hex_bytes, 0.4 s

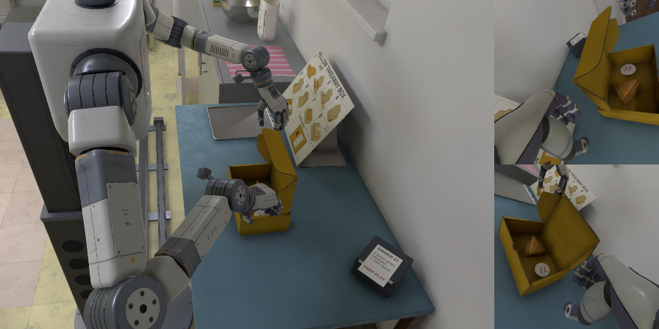R 90 795 696, 12 99 11, 70 -16 70, 37, tips 15 20 125, 21 73 126, 4 72 125, -12 73 122, -28 75 109. L 132 780 1065, -6 100 -1, -76 -4 64, 35, tips 15 -22 124, 21 -72 125, 4 -72 125, -12 -72 122, -28 -74 109. Base. Camera 1761, 5 67 74, 100 -8 0

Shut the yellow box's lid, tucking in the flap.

5BBA0B79799A8825BDA1D8008018008007FA8007F3804801800800800800800800800800800800800800A20800800800800800800800800800800800800800800800800800800
